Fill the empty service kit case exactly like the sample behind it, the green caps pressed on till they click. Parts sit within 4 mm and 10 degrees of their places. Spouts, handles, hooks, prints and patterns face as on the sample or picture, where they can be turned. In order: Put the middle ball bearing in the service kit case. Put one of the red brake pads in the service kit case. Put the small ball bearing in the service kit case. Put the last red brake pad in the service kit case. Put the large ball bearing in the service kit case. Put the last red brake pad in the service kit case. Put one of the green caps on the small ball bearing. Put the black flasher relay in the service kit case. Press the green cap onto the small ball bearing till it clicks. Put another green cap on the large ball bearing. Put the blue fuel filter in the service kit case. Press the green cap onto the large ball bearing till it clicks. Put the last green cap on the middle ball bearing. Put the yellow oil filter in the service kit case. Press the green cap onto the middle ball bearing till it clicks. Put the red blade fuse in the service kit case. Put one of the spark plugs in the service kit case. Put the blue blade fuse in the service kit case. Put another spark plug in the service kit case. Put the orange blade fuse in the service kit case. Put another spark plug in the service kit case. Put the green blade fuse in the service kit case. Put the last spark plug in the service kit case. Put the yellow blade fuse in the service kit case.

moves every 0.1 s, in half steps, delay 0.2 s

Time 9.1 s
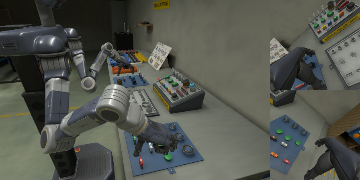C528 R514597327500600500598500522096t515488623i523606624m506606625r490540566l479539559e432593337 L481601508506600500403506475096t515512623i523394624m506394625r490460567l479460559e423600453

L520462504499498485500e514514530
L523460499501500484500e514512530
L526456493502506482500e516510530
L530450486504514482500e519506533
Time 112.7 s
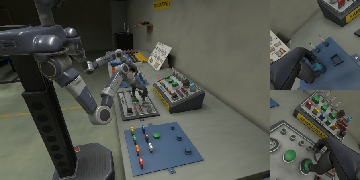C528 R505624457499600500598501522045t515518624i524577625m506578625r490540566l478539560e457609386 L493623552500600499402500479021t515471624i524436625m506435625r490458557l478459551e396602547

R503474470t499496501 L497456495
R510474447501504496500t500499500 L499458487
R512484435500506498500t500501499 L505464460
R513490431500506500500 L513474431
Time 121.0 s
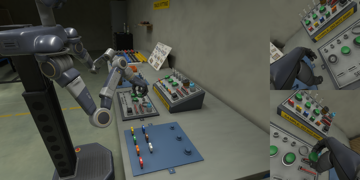C528 R505612444500600500599500512023t515527624i524565625m506565625r490543556l478542551e457608380 L481613503500600499402500478059t515490624i524416625m506416625r490460566l479460559e408602544

R468506599502494500500t500514497i499494499 L457506573
R466510599502492500500t501516496i499494498e523478564 L457508573
R466516597t500511497i499496499m500493497e519478564 L458512569
R470524592500494500500 L462514561
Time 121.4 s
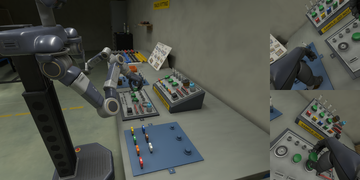C528 R498613467500600500599500517024t515527624i524565625m506565625r490543556l478542551e464604394 L472615519500600499402500478059t515490624i524416625m506416625r490460566l479460559e388604544

R475532576t500513497i499495499m500492497 L471518549
R481536557502496498500t501515496i499494498m500491497 L478520534
R489534530t501517496i499493498 L488520518e474498490
R494528509 L495516505
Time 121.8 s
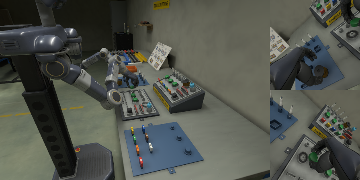C528 R492619486500600499598501521024t515526624i523565625m506565625r490543556l478542551e466600408 L465618532500600499402500478059t515490624i524416625m506416625r490460566l479460559e373604540

R498514498500500500500t501514497i500495499m500492497 L498508500
Rt500511497i500496499m500493497 L498502498
R498498498
hold
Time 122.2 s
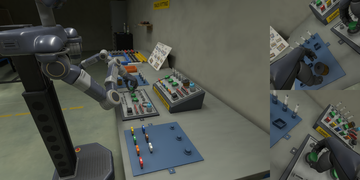C528 R491624489500600499598500522024t515527624i524565625m506565625r490543556l478542551e464601409 L464621533500600499402500478059t515490624i524416625m506416625r490460566l479460559e369605538

Rm500493498
hold
R501498496 L499498496
R501498494
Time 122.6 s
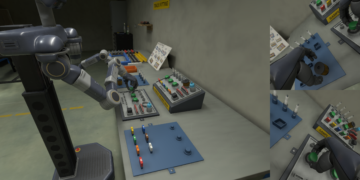C528 R491624489500600499598500522024t515526624i524565625m506565625r490543556l478542551e464601409 L464621534500600499402500478059t515490624i524416625m506416625r490460566l479460559e369605538

L499498496
hold
R498500498
hold
R498502498 L498504498
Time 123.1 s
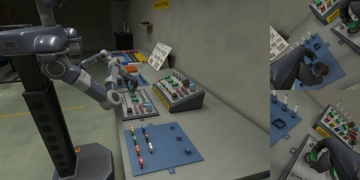C528 R491624488500600499598500522024t515526624i524565625m506565626r490543556l478542551e464601409 L464621533500600499402500478059t515490624i524416625m506416625r490460566l479460559e369605538

R498506500 L497510497502502500500
R498510500500500498500 L497516497
R496512499 L498518498
R498512498 L498516498
R498508498 L498512498
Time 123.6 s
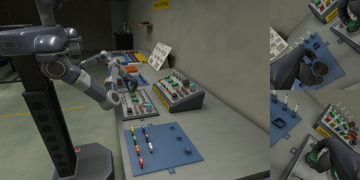C528 R491626489501600500598499522024t515526624i524565625m506565626r490543556l478542551e464602409 L464624533500600500402500479059t515490624i524416625m506416625r490460566l479460559e367605536

R498504498 L498508498
hold
hold
hold
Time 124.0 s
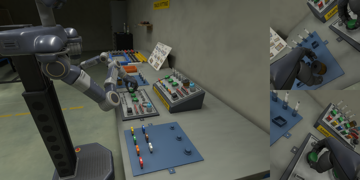C528 R491628489501600500598499522024t515526624i524565625m506565626r490543556l478542551e463603408 L464627533500600500402500479059t515490624i524416625m506416625r490460566l479460559e366606535

R498500498t501506499i500498500m500496499 L498500498t500495500i500505500m500505500
R498502498t499500500i500499500m500499500
Rt500498500i500501500m500502500 L498500498t500495500i500505500m500505500
Rt500498500i500503500m500503500 Lt500496500i500505500m500505500
Rt500497500i500505500m500504500 Lt500496500i500505500m500505500
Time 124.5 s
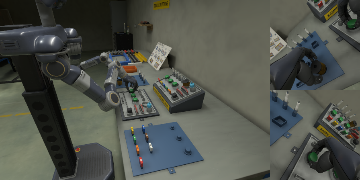C528 R491628489501600500598499522026t515525624i524566625m506566626r490543556l478542551e463603408 L464627533500600500402500479051t515486624i524420625m506421625r490460566l479460559e366606535

R498498498t500495500i500507500m500508500r500499502l500499501 Lt500496500i500505500m500505500
R498484498t500496500m500506500r500496504l501498505 Lt500496500i500505500m500505500
R500472498r500499505l501499504 Lt500496500i500504500m500505500
R506472501r500499503l501498504 Lt501500500i499500500m500501500
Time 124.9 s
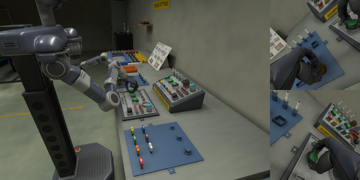C528 R491628489501600499598499522036t514521624i524572625m506572626r490542557l478541551e463602408 L464627533500600500402500479041t515482624i524426625m506426625r490460566l479460559e366606535

R512480501r500501504l501499504 Lt501493499i499502500m500502499r500500499
R524492503l500499504 Lt501486498i499505499m500505498r500500497l500500498
R534498505r500501503e516484503 Lt501482496i499508498m500508497
R526504504r500500502l500500502 Lr500500497l501500497
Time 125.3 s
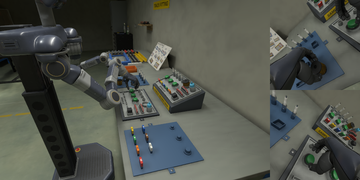C528 R493623489501600500598499522040t514519624i524574625m506574626r490541562l479539557e465600410 L464627533500600500402500479040t515482624i523427625m506427625r490460565l479460559e366606535

R510508500500500500500 Lt500483496i499509498m500510497r500500497
R500514498r500499501 Lr500500497l501500498
R498520498r500499501 Lr500500497l500500498
R499530496t501500500 Lr500500497l500500498
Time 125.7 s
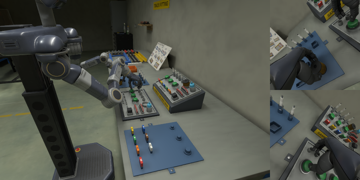C528 R498624490501600499598500522040t514519624i524574625m506574626r490541565l478539559e467599410 L464627533500600500402500479038t516480624i523428625m506428625r490460562l479460556e366606535

R499536496
R499536496 Lm500509498r500499498l500499498
Rt502501501
hold
